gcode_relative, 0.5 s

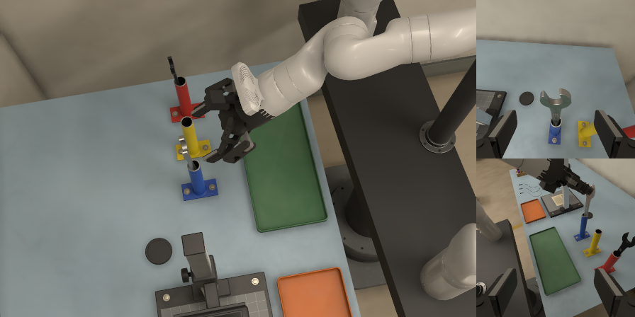R 316 -237 366, 26 76 -59, 91 -40 -11, 85. L 505 17 296, 78 0 -63, 2 -100 2, 85. Camera 529 468 1273, -7 -37 -93, -97 24 -2

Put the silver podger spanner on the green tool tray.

T1 G91 G1 X0.0 Y0.1 Z0.0
T2 G91 G1 X24.0 Y0.3 Z-20.5 A0.1 B0.0 C0.2 S66.4
